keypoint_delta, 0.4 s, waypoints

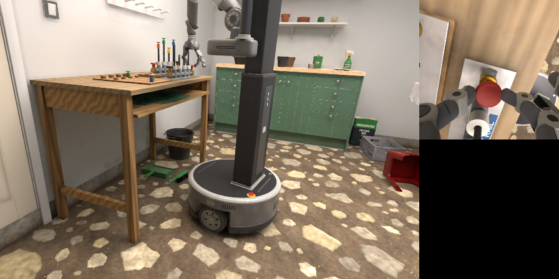R -132 69 1970, 2 100 0, 99 -2 -12, 34, tips 0 -31 175, 30 94 176, 0 27 177, -30 95 176. Base. Camera 999, 1 32 95, 100 -5 0

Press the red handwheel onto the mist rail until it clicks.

R501522500514501498485501502t500530488i500500500m500457479r500500500 B500500500
